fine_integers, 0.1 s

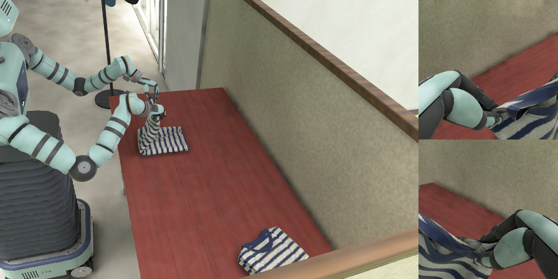R 593 -72 1001, 15 43 -89, 99 0 17, 2, tips 11 28 106, 19 41 105, 4 42 106. L 596 62 1000, 15 -42 -90, -99 1 -16, 0, tips 12 -29 106, 16 -42 105, 4 -41 107. Base. Camera 401 -1164 1818, 29 71 -64, 95 -28 11
59349,-7186,100117,-19983,-20786,-6283,150,1147,2778,10583,1925,4148,10526,356,4228,10628,59649,6244,99999,19967,-20826,6175,4,1203,-2884,10562,1635,-4189,10535,419,-4106,10687,0,0,0

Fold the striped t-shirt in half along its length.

60853,-7421,98650,-20054,-20612,-6182,0,1392,4496,10063,1665,3091,10178,391,3655,10352,61204,5914,98535,19936,-20747,6117,0,1373,-4454,10071,1632,-3263,10169,421,-3426,10331,-8,0,0
